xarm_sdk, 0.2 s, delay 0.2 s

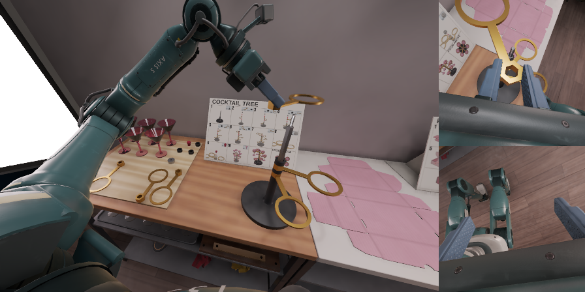R 215 -250 306, 0 0 -100, 0 -100 0, 110. L 469 66 396, 34 -67 -66, -89 -46 0, 27. Base. Head 25 34. Camera 109 38 496, 75 35 -56, 43 -90 0
right.set_servo_cartesian([215.4, -249.7, 306.1, -180.0, 0.0, 0.0])
right.set_gripper_position(850)
left.set_servo_cartesian([469.2, 66.2, 396.1, 179.7, -48.3, -62.6])
left.set_gripper_position(209)
base.move(0.0, 0.0, 0.0)
head.move(25.2, 34.4)

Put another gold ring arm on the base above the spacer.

right.set_servo_cartesian([215.4, -249.9, 306.0, -180.0, 0.0, 0.0])
left.set_servo_cartesian([491.1, 23.9, 383.6, 180.4, -48.3, -63.7])
left.set_gripper_position(3)
base.move(-0.1, 0.2, 0.0)
